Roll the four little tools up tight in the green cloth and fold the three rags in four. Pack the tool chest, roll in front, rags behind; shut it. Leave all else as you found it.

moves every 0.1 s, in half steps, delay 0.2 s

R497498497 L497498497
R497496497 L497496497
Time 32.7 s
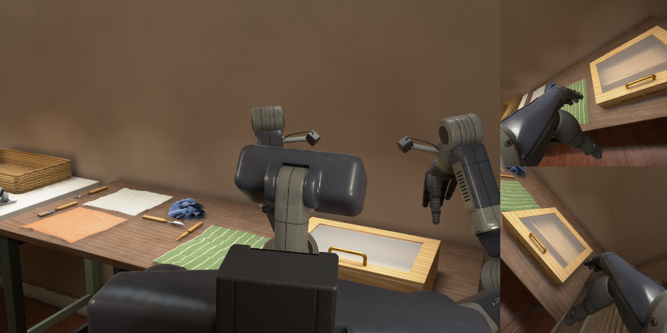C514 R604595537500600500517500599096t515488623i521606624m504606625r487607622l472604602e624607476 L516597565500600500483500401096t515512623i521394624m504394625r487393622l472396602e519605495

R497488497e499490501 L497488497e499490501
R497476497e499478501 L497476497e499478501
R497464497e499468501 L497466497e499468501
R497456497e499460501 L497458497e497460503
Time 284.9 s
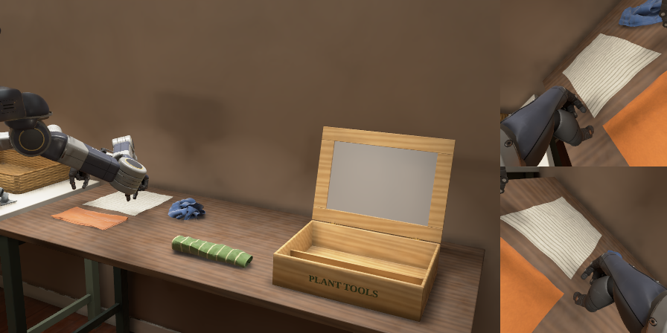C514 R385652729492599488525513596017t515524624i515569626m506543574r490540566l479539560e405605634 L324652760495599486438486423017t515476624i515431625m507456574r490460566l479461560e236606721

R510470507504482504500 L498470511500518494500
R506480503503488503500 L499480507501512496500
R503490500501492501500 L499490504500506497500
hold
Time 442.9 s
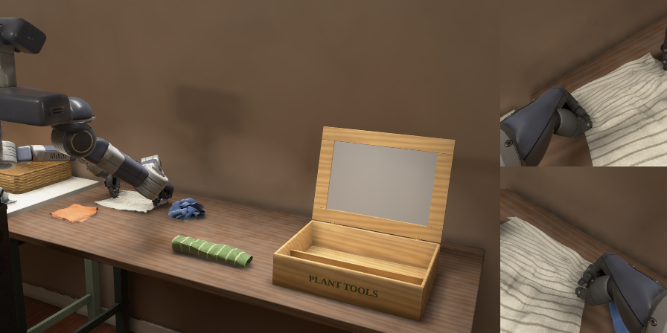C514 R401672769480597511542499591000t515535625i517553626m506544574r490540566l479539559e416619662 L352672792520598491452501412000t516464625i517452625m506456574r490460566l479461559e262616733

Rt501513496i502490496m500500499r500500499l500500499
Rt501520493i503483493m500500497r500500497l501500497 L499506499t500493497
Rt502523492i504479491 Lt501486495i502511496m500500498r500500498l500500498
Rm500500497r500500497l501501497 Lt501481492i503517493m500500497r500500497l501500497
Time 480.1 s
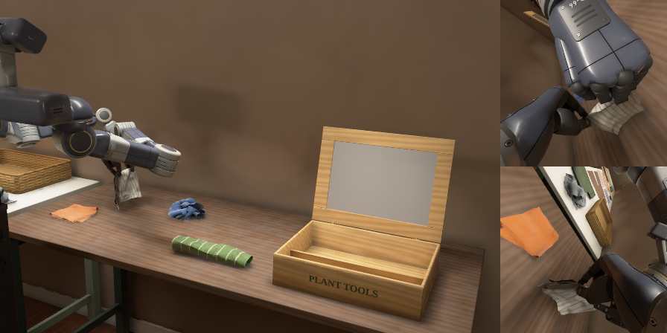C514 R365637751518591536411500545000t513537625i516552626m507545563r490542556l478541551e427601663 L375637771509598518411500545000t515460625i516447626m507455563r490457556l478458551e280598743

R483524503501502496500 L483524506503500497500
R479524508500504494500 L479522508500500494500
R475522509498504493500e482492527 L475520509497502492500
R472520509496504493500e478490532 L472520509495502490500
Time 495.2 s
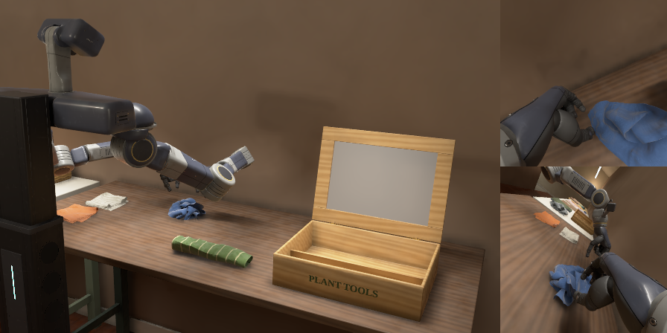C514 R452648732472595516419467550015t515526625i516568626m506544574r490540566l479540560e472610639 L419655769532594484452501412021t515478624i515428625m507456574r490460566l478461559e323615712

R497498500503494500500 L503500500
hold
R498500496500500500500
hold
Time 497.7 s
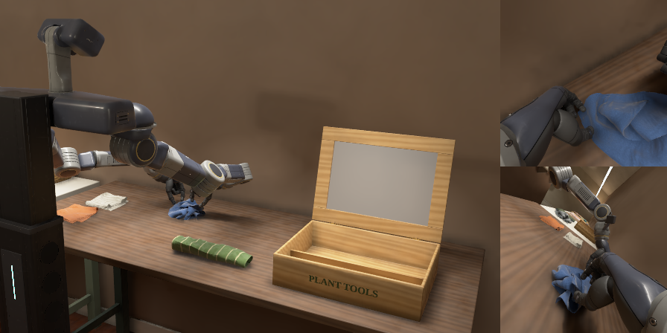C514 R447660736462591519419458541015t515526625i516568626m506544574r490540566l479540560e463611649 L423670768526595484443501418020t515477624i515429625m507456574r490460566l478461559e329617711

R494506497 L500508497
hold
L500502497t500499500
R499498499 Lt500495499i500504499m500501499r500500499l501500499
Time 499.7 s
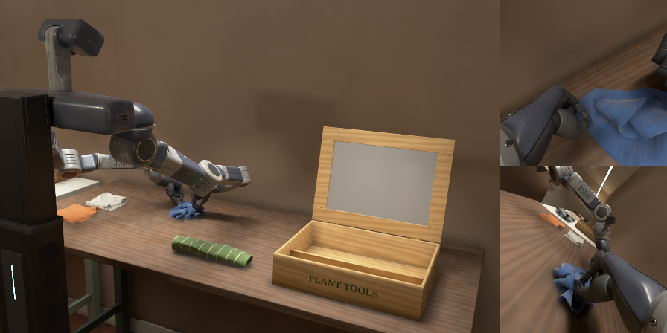C514 R445663737462591519419458541000t515538625i516553626m506544574r490540566l479540560e461611650 L424673768526595484443502418000t516458621i517447623m507455563r490459557l478459551e330618710

Rt502520492i504480492r500500497 Lr499499499
Ri504479492m500500497r500500497l501500497
Rm501500497r500500497 Li501509497
Rm501500497r500500497l501501498
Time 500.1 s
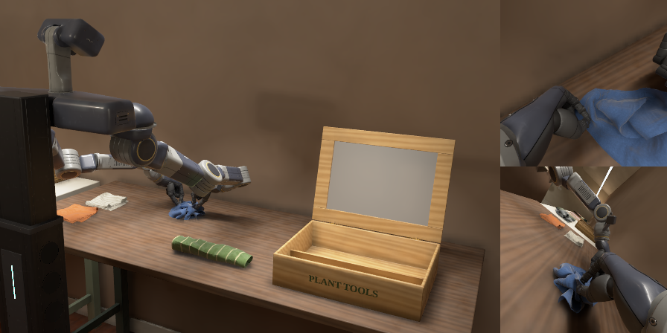C514 R445663737462591519419458541000t515539625i516553626m506544572r490540564l479540558e461611650 L424673768526595484443502418000t516457622i518447623m507455563r490458556l478459551e330618710

Rt502522492m500500497r500500497l500500498 Lt501491497
Rm500500497r500500497l500500498 Lt501490497i501510496
Rm500500497l500500498
Rm500500497r500501497l500501498 Lr500499500
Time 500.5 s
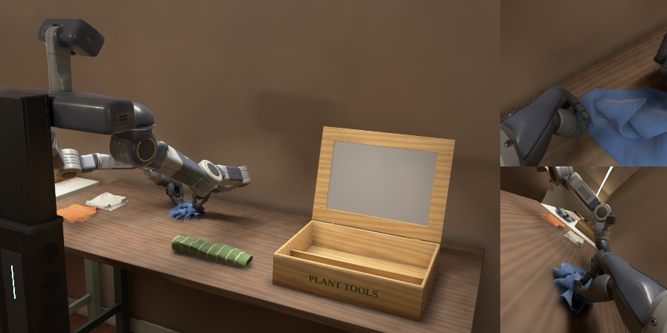C514 R445663737462591519419458541000t515538625i517552626m507544568r490540561l479540555e461611650 L424673768526595484443502418000t516458622i518447623m507455563r489457556l478459551e330618710

Rm500500497l500501498 Lt501489496i501511496
Rl500501498 Lt499501502i499499502m499501511r501503510l501502508
Rm500501498r499501499l500501498
Lt499500502i500502501r500502508
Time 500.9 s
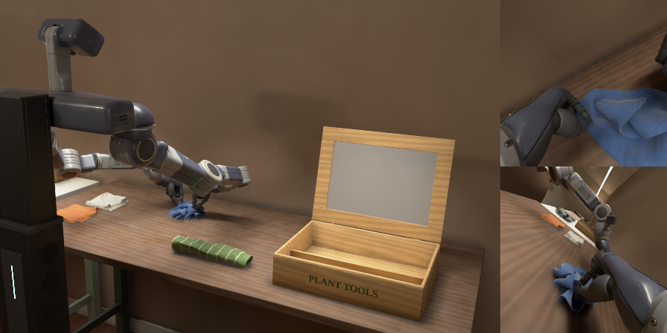C514 R445663737462591519419458541000t515538626i516552626m506544564r490541557l478541552e461611650 L424673768526595484443502418000t516457622i517447624m507455563r490457556l478459551e330618710

Rr500502499 Lt500497500i501505499m500500503
Lt500496500i501507499l500500501
Lt500496500i501507498
Lt500496500
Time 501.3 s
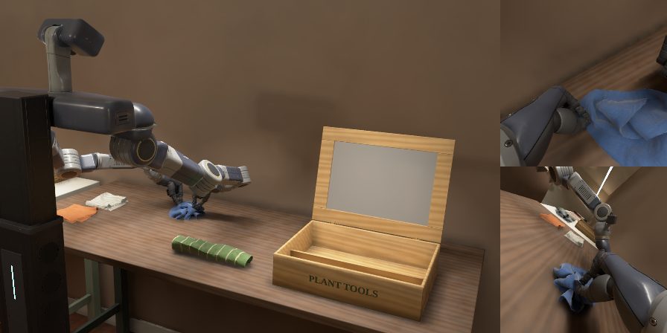C514 R445663737462591519419458541000t515538626i517552626m506545563r490542556l478542551e461611651 L424672768526595484443502418000t515457625i516446626m506456574r490460566l479461559e330618710

hold
Lt500492497i502510497
Lt501486495i503516495m500500497r500500497l501500498
L499498499t502479492i504522491l501500497
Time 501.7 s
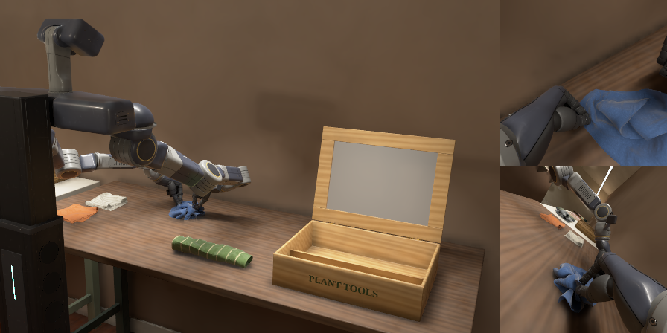C514 R445663737462591519419458541000t515538626i517552626m506545563r490543556l478542551e461611651 L424672768527595484443502418000t515457626i516446626m506456574r490460566l478461560e330618710

Li503522491m500500497r500500497
Lt502479492m500500497r500500497l501500497
Lm500500497r500500497
Lm500500497r500500497l500500498
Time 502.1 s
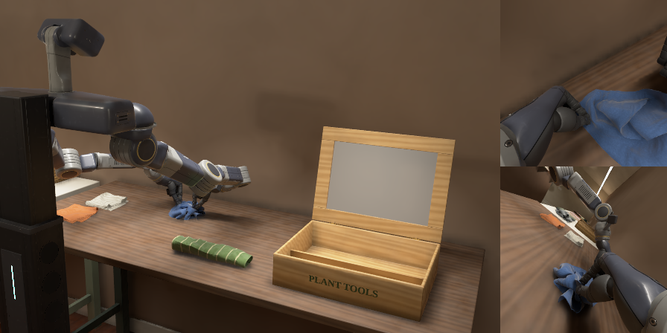C514 R445663737462591519419458541000t515538626i517552626m506545563r490543556l478542551e461611651 L424672768526595484443502418000t515457625i517448626m506456571r490460563l479461557e330617711

Lm500500497l500500498
L497496497t502486495i502513495m500500499l500500499
L497490497t501505499i499496500m500500504r500500502l500500502
L494484497t501517500i498481500m500500506r500499505l500500504
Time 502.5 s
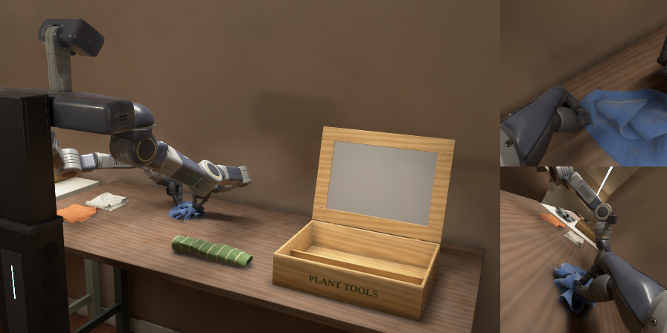C514 R445663737462591519419458541000t515538626i517552626m506545563r490543556l478542551e461611650 L424672768526595484443502418000t514457625i518448626m506456567r490460560l479461554e330617711

L493480499t501519499i498483499m500500506l500500503
L492478500t500519499i498483499r500499503
L493476499r500500502l500500502
L493476499t499506500
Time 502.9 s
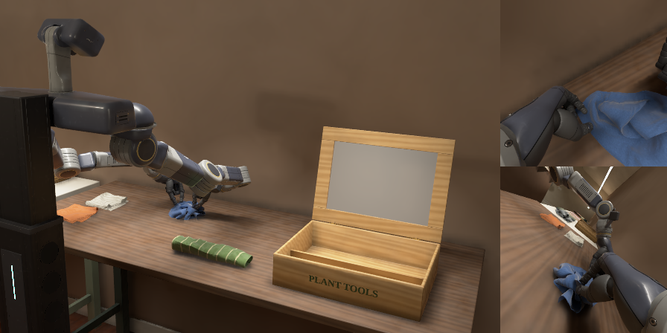C514 R445663737462591519419458541000t515538626i517552626m506545563r490543556l478542551e461611650 L423669768526595484443502418013t516472625i517432626m506457573r490460564l478461557e329617711

L492476500
L492476500
L494478500
L494484500
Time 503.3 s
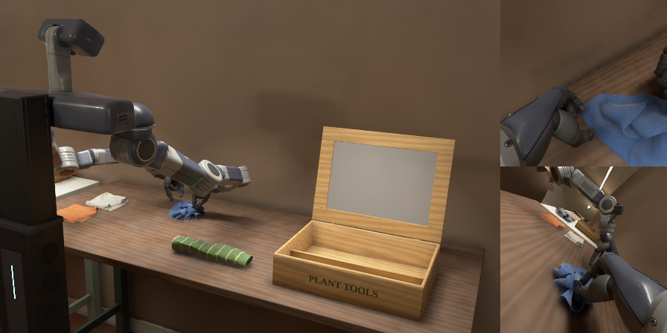C514 R445663737462591519419458541000t515538626i517552626m506545563r490543556l478542551e461611650 L421664769526595484443502418024t515481624i515426625m506457574r490460566l478461559e327616712

L496488499
hold
L499496499
hold
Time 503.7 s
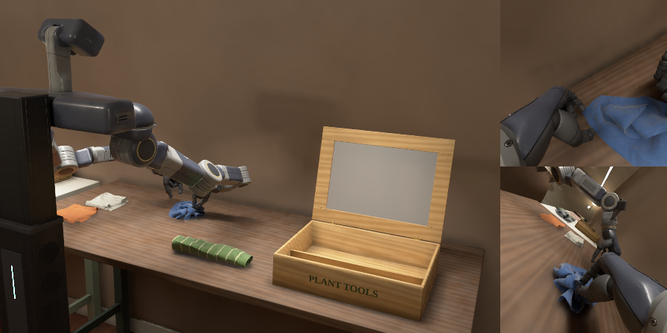C514 R445663737462591519419458541000t515538626i517552626m506545563r490543556l478542551e461611650 L421661769526595484443502418024t515481625i515426625m506457574r490460566l478461559e326615712

hold
L500500497504506501500
L503500497507512501500
L504498496511516502500
L506498497516520504500
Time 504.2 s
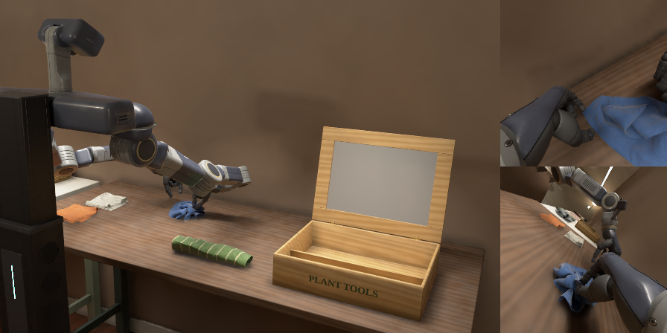C514 R445663737462591519419458541000t515538626i517552626m506545563r490543556l478542551e461611650 L421661769526595484442502419024t515481625i515426625m506457574r490460566l478461559e326615712

L504498498517524505500
L506500497517528505500
L506500497517528505500e506490505
L506498497517526505500
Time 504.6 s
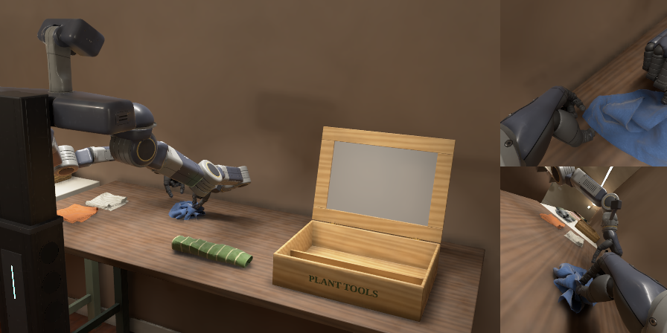C514 R445663737462591519419458541000t515538626i517552626m506545563r490543556l478542551e461611650 L422661769521597491430509429024t515481625i515426625m506457574r490460566l478461559e327615712

L506498497517526505500
L507498496519528504500
L506498497519528504500
L504500496517526505500
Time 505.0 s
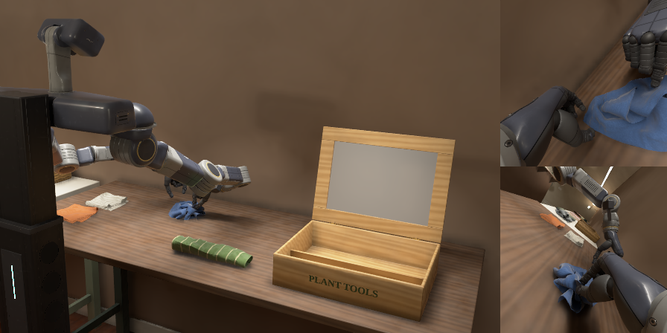C514 R445663737462591519419458541000t515538626i517552626m506545563r490543556l478542551e461611650 L423661770517599499418513444024t515481625i515426625m506457574r490460566l478461559e327614713

L504500496517526505500
L506498497517528505500
L506498497517528505500
L504500496517526505500
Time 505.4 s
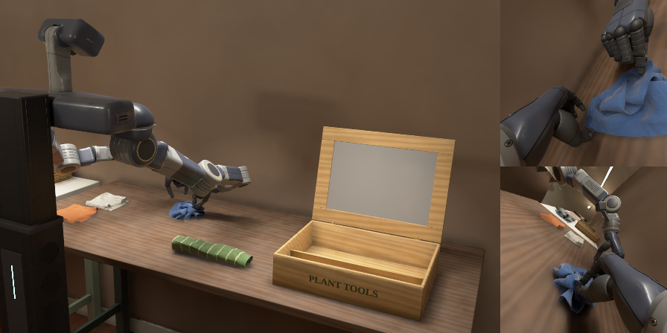C514 R445663737462591519419458541000t515538626i517552626m506545563r490543556l478542551e461611650 L424662770514598510407517467024t515481625i515426625m506457574r490460566l478461559e328614713

L504500496517526505500
L504500496519528504500
L503500497520528505500
L503502497519526506500
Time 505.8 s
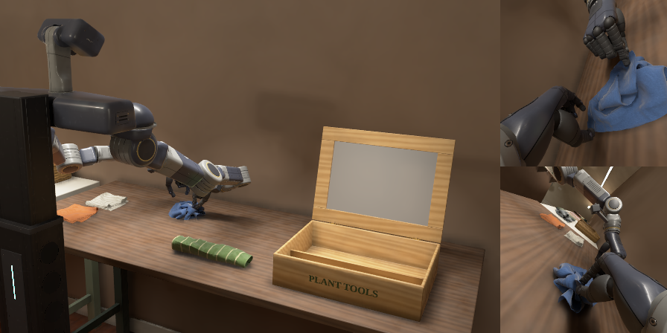C514 R445663737462591519419458541000t515538626i517552626m506545563r490543556l478542551e461611650 L426662770513597520402516488024t515481625i515426625m506457574r490460566l478461559e330613713

L504500496517526505500
L504498496517528505500e513490504
L503498497517528505500
L503500497517526505500
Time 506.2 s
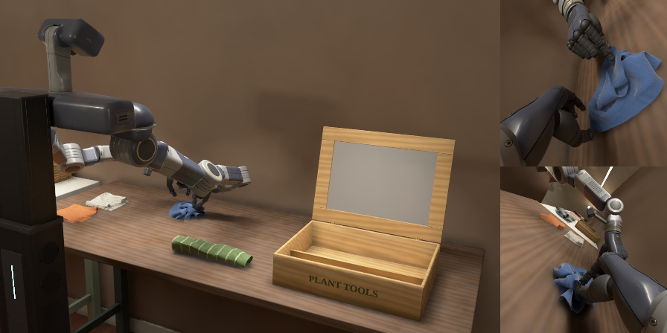C514 R445663737462591519419458541000t515538626i517552626m506545563r490543556l478542551e461611650 L427662770515594531401512511024t515481625i515426625m506457574r490460566l478461559e332613713

L503500497516524504500
L503500497514520505500
L503498497511516502500
L500498497507512501500
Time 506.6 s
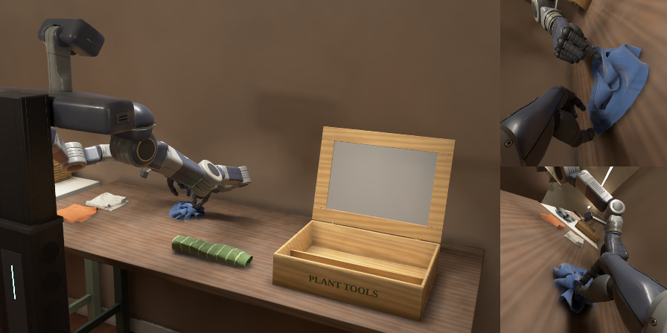C514 R445663737462591519419458541000t515538626i517552626m506545563r490543556l478542551e461611650 L428662770519590539405506531024t515481625i515426625m506457574r490460566l478461559e334612714

hold
hold
L500504497
L501510499
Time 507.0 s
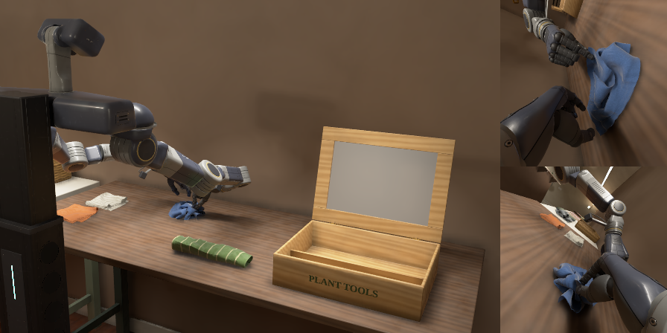C514 R446663737462591519419458541000t515538626i517552626m506545563r490543556l478542551e461611650 L428662770521588542408503540024t515481625i515426625m506457574r490460566l478461559e335612714

L503516497
L503522497
L504524498
L504524498
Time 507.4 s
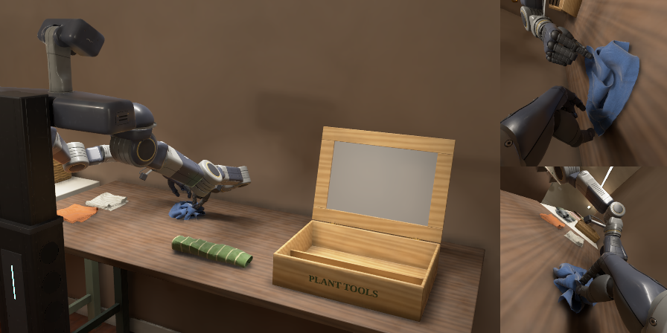C514 R445663737462591519419458541000t515538626i517552626m506545563r490543556l478542551e461611650 L429664770521588542408503540024t515481625i515426625m506457574r490460566l478461559e336612713

L506522497
L503520497
L501514499
L500510497
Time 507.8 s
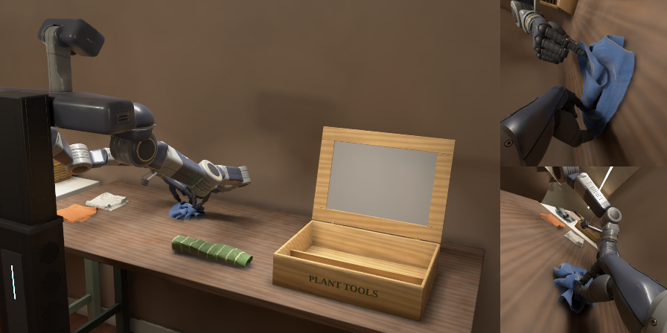C514 R446663737462591519419458541000t515538626i517552626m506545563r490543556l478542551e461611650 L430670770521588542408503540024t515481625i515426625m506457574r490460566l478461559e340613712

hold
hold
hold
Lt501495500i499503500
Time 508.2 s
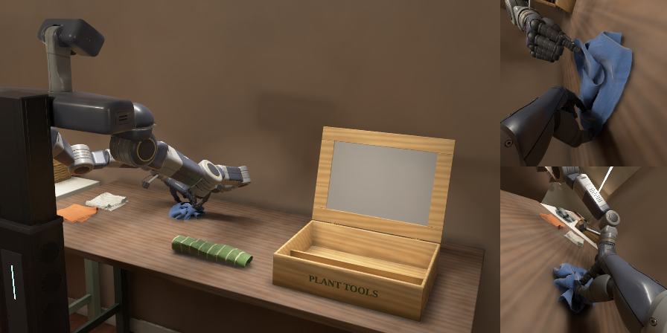C514 R445663737462591519419458541000t515538626i517552626m506545563r490543556l478542551e461611650 L431673771521588542408503540024t514481624i515426625m506457574r490460566l478461559e341614711

Lt501494500
L500502497i500504500
L500502497500500500500t502494500i500504500
Li500504500
Lt502494500i500504500
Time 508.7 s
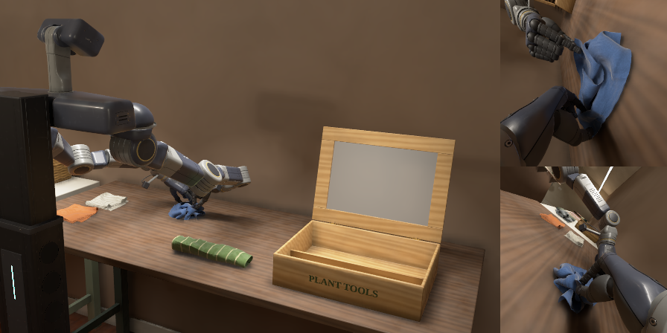C514 R445663737462591519419458541000t515538626i517552626m506545563r490543556l478542551e461611651 L431673771521588542408502540020t513478625i515429625m506457574r490460566l478461559e341613711

Lt502494500i500504500
Lt502493499i500504500
Lt502493499i500504500
L500500494t502494500i500504500
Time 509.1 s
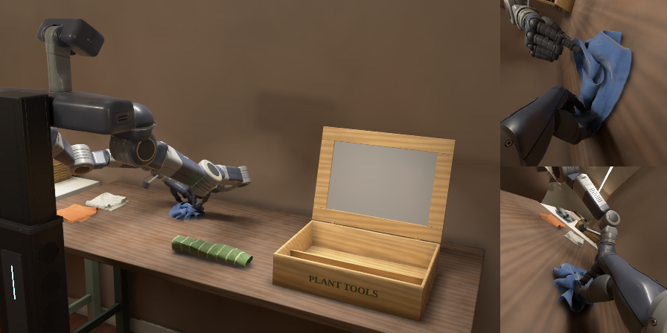C514 R445663737462591519419458541000t515538626i517552626m506545563r490543556l478542551e461611651 L431673771520588543408502540014t513474625i515433625m506457574r490460566l478461559e342613711

Li500505500
Lt502496500i501505500
Lt502494500i501505500
Lt502494500i501505500
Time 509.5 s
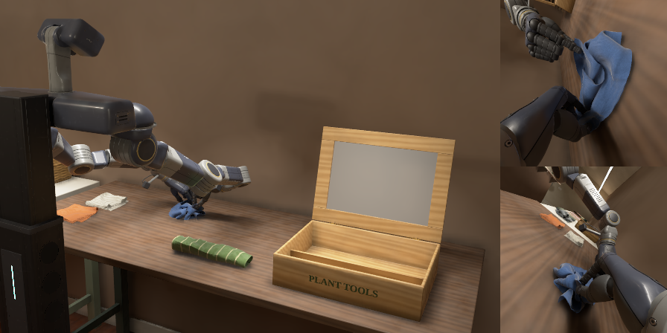C514 R445663737462591519419458541000t515538626i517552626m506545563r490543556l478542551e461611651 L431673771521588543408502540007t513469625i515438625m506457574r490460566l478461559e342613711

Lt501494500i500505500
Lt501494500i500506500
Lt501494500i501506500
Lt501493500i501507499
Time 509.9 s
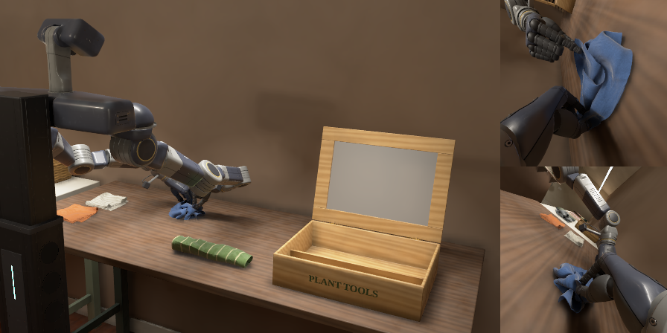C514 R446663737462591519419458541000t515538626i517552626m506545563r490543556l478542551e461611651 L431673771521588543408503540000t514464625i516443626m506457574r490460566l478461559e342613711

Lt501493499i502508498
Lt501493499i501505499
Lt502490496i502511496m500500499
Lt502484494i502518494m500500497r500500497l501500498
